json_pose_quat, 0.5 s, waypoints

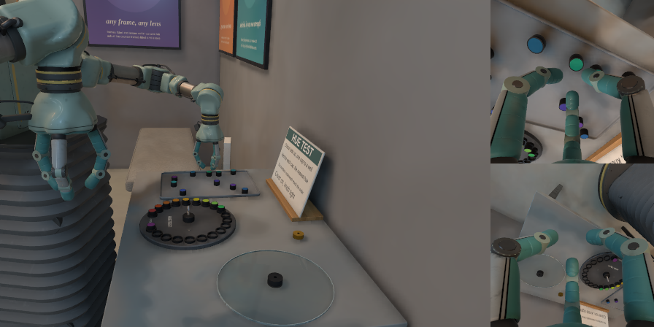R 360 -320 254, 0 0 -100, -30 95 0, 39, tips 0 -28 147, 24 14 147, -24 14 147. L 455 380 53, 0 -1 -100, 33 94 -1, 27, tips 0 22 147, 19 -11 147, -19 -11 147. Base. Camera 676 -838 491, -7 94 -33, 99 9 5
{"right": {"position": [0.360, -0.320, 0.254], "rotation": [0.002, 0.151, -0.989, -0.001], "gripper": 0.039, "thumb": [0.000, -0.028, 0.147], "index": [0.024, 0.014, 0.147], "middle": [-0.024, 0.014, 0.147]}, "left": {"position": [0.455, 0.380, 0.053], "rotation": [0.001, 0.168, 0.986, -0.003], "gripper": 0.027, "thumb": [0.000, 0.022, 0.147], "index": [0.019, -0.011, 0.147], "middle": [-0.019, -0.011, 0.147]}, "base": [0.000, 0.000, 0.000]}

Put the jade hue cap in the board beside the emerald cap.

{"right": {"gripper": 0.040}, "left": {"position": [0.451, 0.395, 0.043], "rotation": [0.000, 0.176, 0.984, -0.001], "thumb": [0.000, 0.021, 0.147], "index": [0.018, -0.011, 0.147], "middle": [-0.019, -0.010, 0.147]}}
